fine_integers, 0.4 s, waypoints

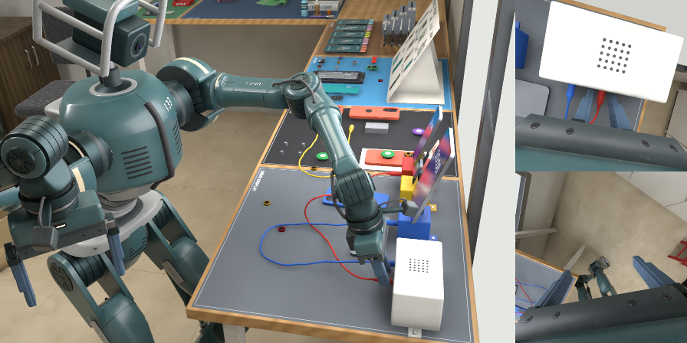R 375 -420 313, 0 -1 -100, -50 -86 1, 110. L 631 74 54, 28 10 -95, 33 -95 0, 28. Base. Camera 936 -747 818, -50 69 -51, 83 55 -7
37459,-42037,31346,30242,-8168,104,11000,63148,7391,5434,-30111,-5032,-4651,2756,0,0,0

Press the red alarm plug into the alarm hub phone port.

37448,-41999,31359,30244,-8169,102,11000,63319,7378,4349,-30100,-5030,-4778,2756,17,5,0
